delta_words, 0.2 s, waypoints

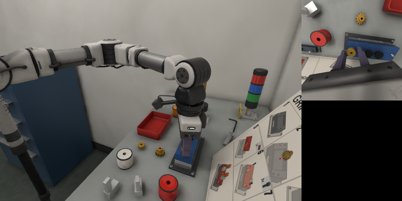R 95 332 365, 0 100 -1, 8 1 100, 33. Base. Camera 409, -1 44 90, 100 2 0

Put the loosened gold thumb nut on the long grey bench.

R right 0 tipaway 0 close 33
